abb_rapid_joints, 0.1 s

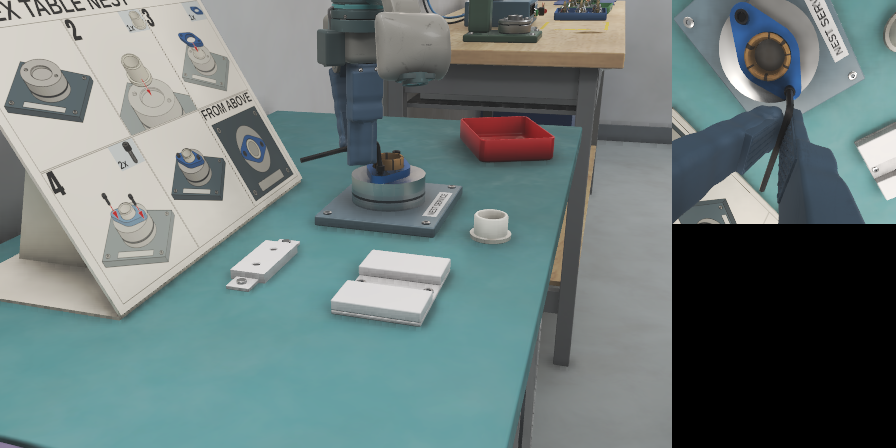R joints -23 49 98 3 32 -43, 558 234 82, 0 3 -100, -90 43 1, 4. Torso joints 315. Camera 19 829 297, 65 -67 -35, -72 -69 -2
MoveAbsJ [-23.3,49.4,97.7,2.6,32.2,-43.3], vmax, fine, tool0;
g_MoveTo 3.5;
Set_torso [314.8];

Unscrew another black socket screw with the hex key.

MoveAbsJ [-22.8,48.9,98.7,6.7,32.7,-69.7], vmax, fine, tool0;
g_MoveTo 0.0;
